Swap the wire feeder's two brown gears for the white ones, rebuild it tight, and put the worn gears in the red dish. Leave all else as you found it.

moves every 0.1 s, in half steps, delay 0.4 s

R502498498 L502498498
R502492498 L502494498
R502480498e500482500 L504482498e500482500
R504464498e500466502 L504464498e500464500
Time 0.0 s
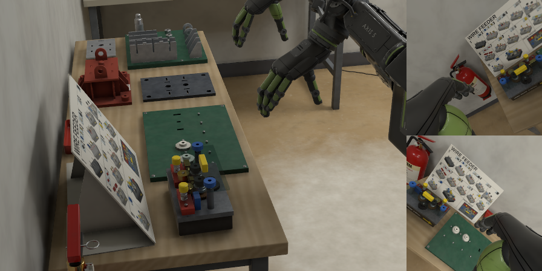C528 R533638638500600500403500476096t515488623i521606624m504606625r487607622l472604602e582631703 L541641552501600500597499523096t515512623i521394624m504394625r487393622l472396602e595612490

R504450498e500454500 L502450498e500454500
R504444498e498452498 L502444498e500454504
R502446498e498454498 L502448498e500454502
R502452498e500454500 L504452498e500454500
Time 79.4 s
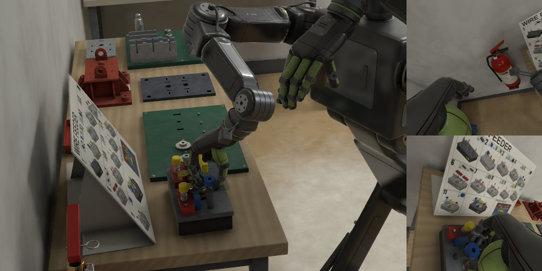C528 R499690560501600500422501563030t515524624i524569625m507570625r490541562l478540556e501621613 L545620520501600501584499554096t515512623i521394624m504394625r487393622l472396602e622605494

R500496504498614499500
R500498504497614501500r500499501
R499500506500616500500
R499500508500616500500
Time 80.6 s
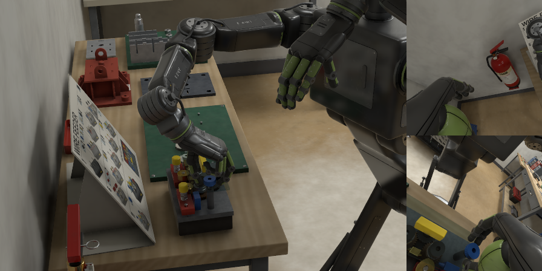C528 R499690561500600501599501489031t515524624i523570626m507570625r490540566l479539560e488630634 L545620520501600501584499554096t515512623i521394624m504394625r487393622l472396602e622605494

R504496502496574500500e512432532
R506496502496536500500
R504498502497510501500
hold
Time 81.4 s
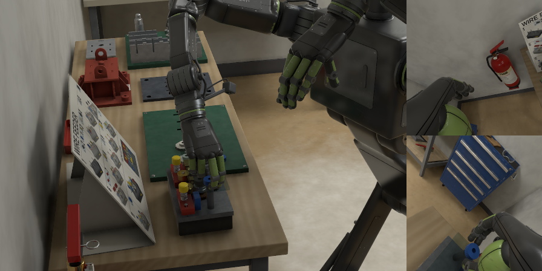C528 R500690561501600500537499407031t515524624i523570626m507570625r490540566l479539560e488614653 L545620520501600501584499554096t515512623i521394624m504394625r487393622l472396602e622605494

R501500503500468500500t500502499i500498499m500498499
R498500504500450500500t501511497i499494498m500494497r500500498l500500498
R498500504500432500500t502519494i499490497m499491496r500500497
R498498504502410501500t502524491i498487496m499488495r500500497l501500497
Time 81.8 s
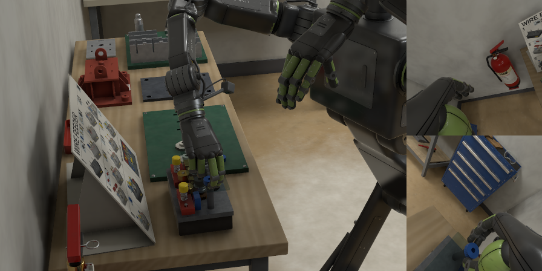C528 R500689561500600500542500409023t515528624i524565626m507566626r490540566l479539560e487616652 L545620520501600501584499554096t515512623i521394624m504394625r487393622l472396602e622605494

R501498503502392501500t501524491i498487495m499487495r500500497
R501498503500384500500i498486495m500486494r500500497l501500498
R499498502500380500500t500521492m500487495r500500497l500500498
R499496502502382501500t500519493i499489497m500489496r500500497l500500498
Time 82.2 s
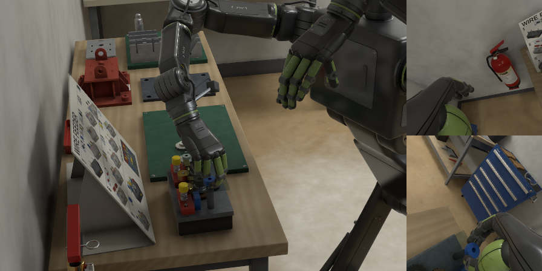C528 R500689561500600500575500434018t517532623i524563625m506565625r490540564l479539558e486626645 L545620520501600501584499554096t515512623i521394624m504394625r487393622l472396602e622605494

R501496503502384501500t499517494i498491497m500490496r500500497l500500498
R501496503502382501500t499515495m500492497l500501498
R501496503501382503500t499513496i499494498m500493498r500501498l500501498
R502496501501380503500t499512497m500494498l500501498e545476447
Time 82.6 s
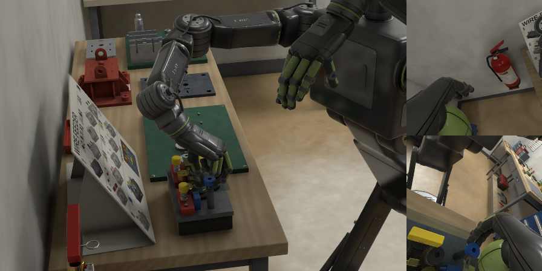C528 R499689561500600499599500514017t516531624i524562625m506564625r490540560l479539555e493632623 L545620520501600501584499554096t515512623i521394624m504394625r487393622l472396602e622605494

R502496501501382503500t499511497i500495499m500495498
R502496501501382503500t498510497i499496499r499501499l500501499e514474488
R501498503501382503500t498509498m500496499e494488508
R501498503501382503500t498508498i499496499r499501499e482496523
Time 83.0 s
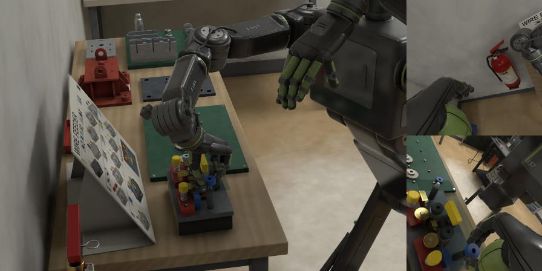C528 R499690560501600499554500584018t516530624i523562625m506564625r491540558l479540553e503630608 L545620519501600501584499554096t515512623i521394624m504394625r487393622l472396602e622605494

R502496501499382502500r500502499e485460529
R504496502499382502500t498508498i500497499m500497499e489436535
R504496502499382502500t498507498
R503498503500382500500t498506498
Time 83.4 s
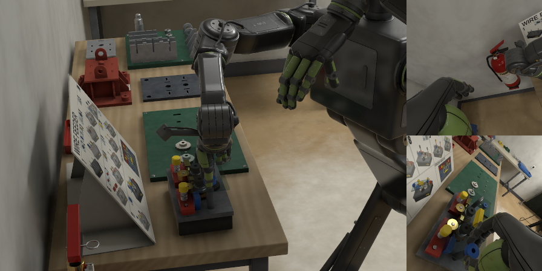C528 R499690560501600500471500596019t516529624i524562625m507564625r490541557l478541551e502626610 L545620520501600501584499554096t515512623i521394624m504394625r487393622l472396602e622605494

R503498503500382500500i499498499e461484575
R502498505500382500500t500507498i499497499
R502498505500382500500t501510498i499496499m499494498
R502498505500382500500t501514496i499494498m499492497
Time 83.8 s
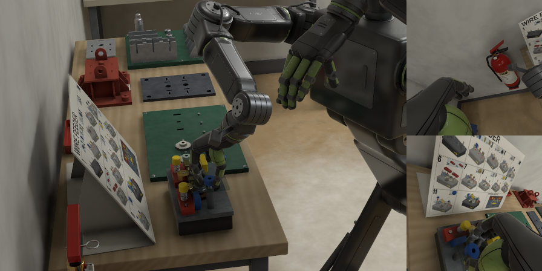C528 R499690560501600501408501540019t514530624i524562625m507565626r490543556l478542551e498615620 L546620520501600501584499554096t515512623i521394624m504394625r487393622l472396602e622605494

R502498505498386499500t501515496i499493498
R501498507498396499500m500492497e482504586
R499498506498410499500t501513496
R500496504498424499500t501512497
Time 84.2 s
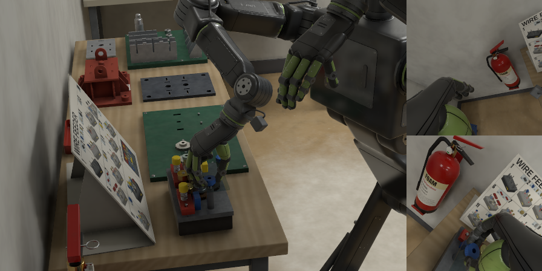C528 R500690560501600502410501456019t515530624i524562625m506565626r490543556l478542551e490614639 L545620520501600501584499554096t515512623i521394624m504394625r487393622l472396602e622605494

R500492504498456499500t500511497i499494498m500493497
R498488504498484499500t500510498i499495499
R501482503t500509498i499496499m500494498
R501476503t501509498
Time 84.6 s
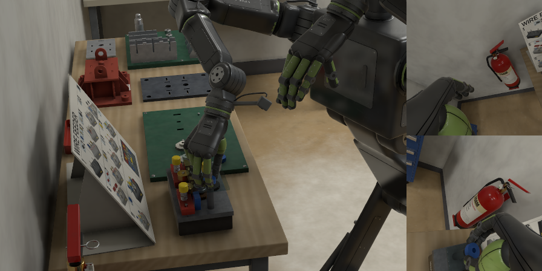C528 R501689561500600502462501407018t515531624i524562625m506565626r490543556l478542551e488615653 L545620520501600501584499554096t515512623i521394624m504394625r487393622l472396602e622605494

R501476503t501508498i499497499m499496499
R501480503t501506499i500498500
Rt500504499i500499500m500497499r500499501l500500501
Rr500499502l500499502
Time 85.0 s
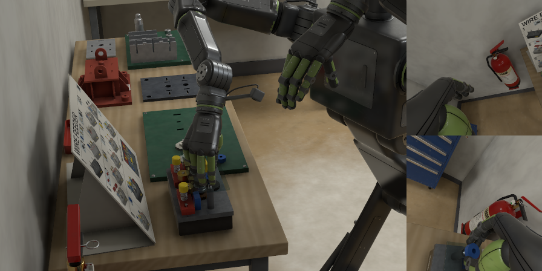C528 R500687561500600501475501403019t515530624i524561625m507565625r490543556l478542551e488613655 L545620520501600501584499554096t515512623i521394624m504394625r487393622l472396602e622605494

R501498503t500503499m500498499r500499503l501499503
Rt500502499i500499499r500499504l501499503
R502494501l501499503
R502482501498502499500t500504499r500499503
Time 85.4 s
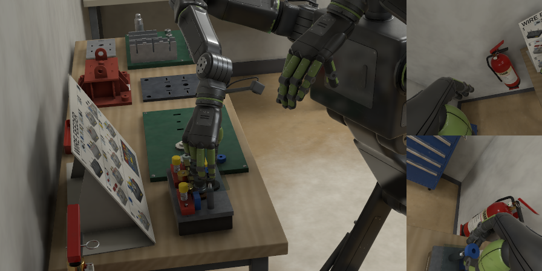C528 R500684561500600501475501403019t515529624i524562626m506565626r490542557l478542552e488612655 L545620520501600501584499554096t515512623i521394624m504394625r487393622l472396602e622605494

R498472504498504499500t501509498i499497500m500496499r500500501
R493472517500510500500t502514496i499495499m500493498r500501499l500501499
R488478534500520500500t502518495i498492498m500491497r500500497l500500498
R479486554500532500500t501515496r500500497l500500498e506484542
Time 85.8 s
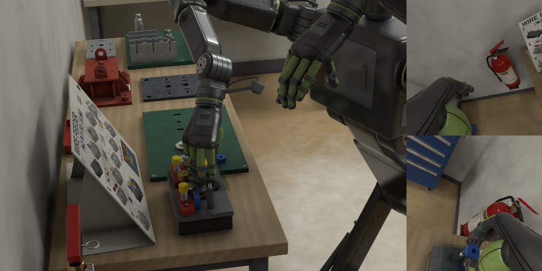C528 R500683561500600501475501403020t515528624i524562625m506565625r490541561l479540555e488612656 L545620520501600501584499554096t515512623i521394624m504394625r487393622l472396602e622605494

R469492572500546500500t501513497i499493498m500493497r500501497l500501498e507488549
R460496587500564500500t500510498i499495499m500494498r500501497l500501498e508490558
R454502600500580500500t500508498i500497499m500495498l500501498
R451508607500592500500t500506498i499498499m500496499r499501499
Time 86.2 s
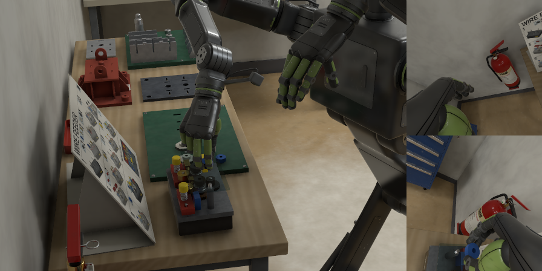C528 R498678565500600500464500407018t516531624i524562625m506565626r490541560l479540554e489609662 L545620520501600501584499554096t515512623i521394624m504394625r487393622l472396602e622605494

R450514609501600498500t500504499m500497499r499500501
R452522606503604499500t500503499i500499500r500500502l501500502e501504513
R454530602503602499500m500498499r500499503l501499503e499506502
R457542595502598501500e493514495
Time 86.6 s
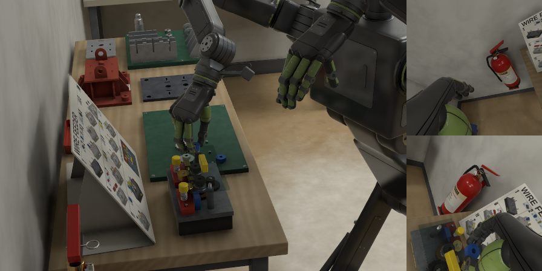C528 R489679584501600500423501436019t515530624i524562625m507565626r490542557l478541552e491608674 L545620520501600501584499554096t515512623i521394624m504394625r487393622l472396602e622605494

R463556586502592501500r500499502
R468568573504584500500t500505499m500497499
R475576557503574499500i499498499
R484582537502566501500t501506499r500500499
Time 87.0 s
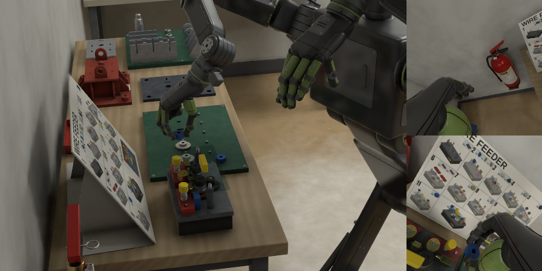C528 R478684606502600499400502505020t515529624i524562626m507565626r490542559l479541554e491610677 L545620520501600501584499554096t515512623i521394624m504394625r487393622l472396602e622605494

R492584523502554501500
R498574510502536501500t501507499m500496499r500501499l500500499
R500558504500522500500i500497499r500501498e492530468
R502538501l500501498
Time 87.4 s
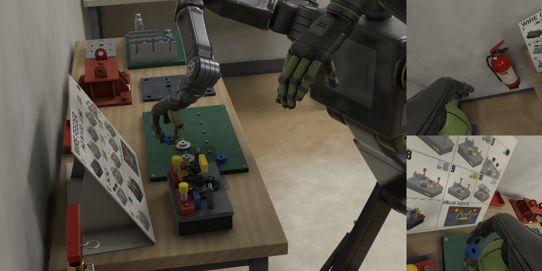C528 R472699620501600499420502560020t515529624i524562625m507565626r490541561l479540555e487619672 L545620520501600501584499554096t515512623i521394624m504394625r487393622l472396602e622605494

R502522501500502500500t500505499l500501499
R502510501t500504499i499498500m500497499r500500501
R502502501t500503499i499499500l501499502
Rt500502499m500498499r500499502
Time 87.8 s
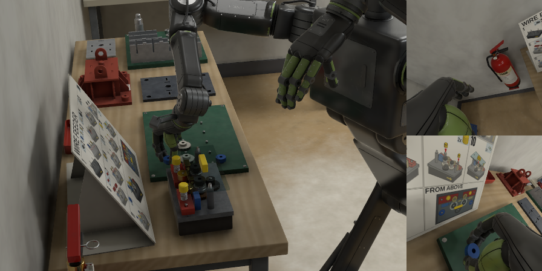C528 R471714621501600500438501578019t516530625i524562625m507565626r490542559l479540554e485626666 L545620520501600501584499554096t515512623i521394624m504394625r487393622l472396602e622605494

Rr500499502l500499502
Rt500502500i500499500m500499500l500500501
Rt500501500i501500500r500501499l500500499
Rt500499500i500502500m500501500r500501499
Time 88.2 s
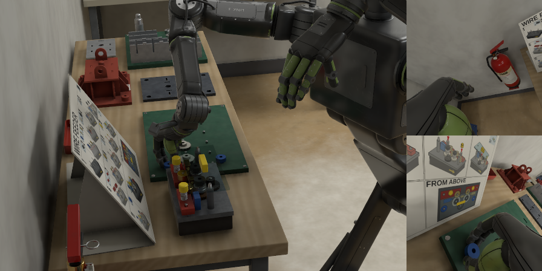C528 R471716621501600500438501578020t515529624i523562626m507565626r490542559l479540554e485627666 L545620520501600501584499554096t515512623i521394624m504394625r487393622l472396602e622605494

Rt500497500i500504500m500503500r500501499
Rt500495500i499505500m500505500
hold
Rt500498500i500504500m500502500r500500502l500500502
hold
R502494501
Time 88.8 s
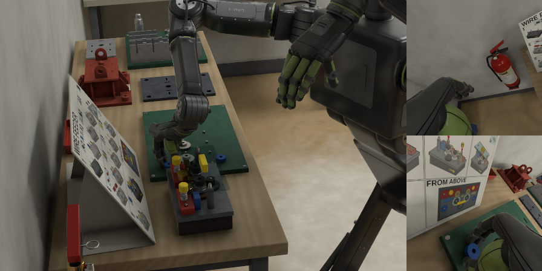C528 R471716621502600500438501578025t515527624i524565626m507567626r490542560l479540554e485627666 L545620520501600501584499554096t515512623i521394624m504394625r487393622l472396602e622605494

R502478501r500500502l500500502
R502458501
R502438501500492500500r500500502l500500502
R503424497500482500500l500500502
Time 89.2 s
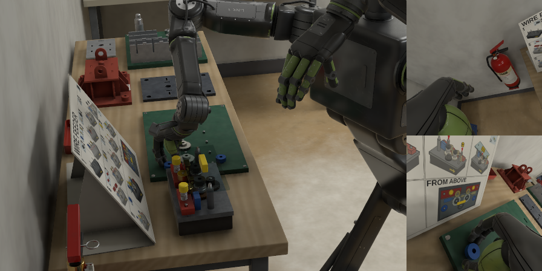C528 R471716621501600500438501578031t515524624i523569626m507570626r490542562l478540556e485627666 L545620520501600501584499554096t515512623i521394624m504394625r487393622l472396602e622605494

R510412487500470500500r500499501
R521406472500456500500r500499501
R532412451500446500500
R543426431500440500500r500499501l501499501e512452483
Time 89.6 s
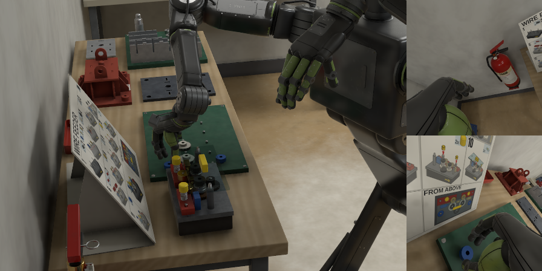C528 R471706621501600500434501575031t515524624i524570626m507570626r490542564l478540558e486621670 L545620520501600501584499554096t515512623i521394624m504394625r487393622l472396602e622605494

R553444412500434500500r500499501
R560460402500432500500
R559476404500438500500
R556488411498446499500
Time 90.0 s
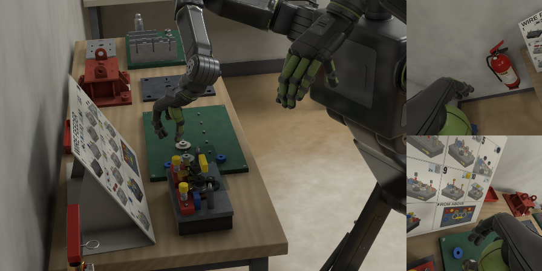C528 R476688613501600500413501549031t515524624i524570626m507570626r490541565l478540559e489611671 L545620520501600501584499554096t515512623i521394624m504394625r487393622l472396602e622605494

R548498425498456499500
R536504442498468499500
R526512461498480499500e502500464
R517516477498488499500e501502477
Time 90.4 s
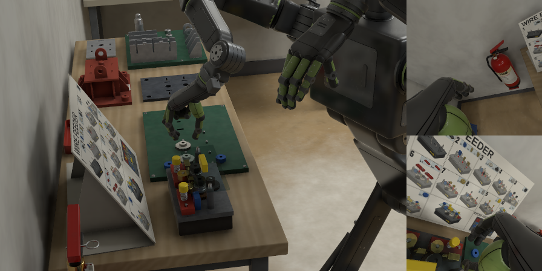C528 R488681593501600501400501504031t515524624i524570626m507570626r490540566l479539560e490606659 L545620520501600501584499554096t515512623i521394624m504394625r487393622l472396602e622605494

R508510492
R502502501
hold
hold
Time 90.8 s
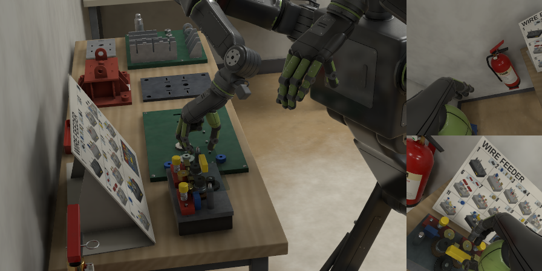C528 R495683581501600501402501482031t515524624i524570626m507570626r490540566l479539560e491606651 L545620520501600501584499554096t515512623i521394624m504394625r487393622l472396602e622605494

hold
hold
hold
R499498502
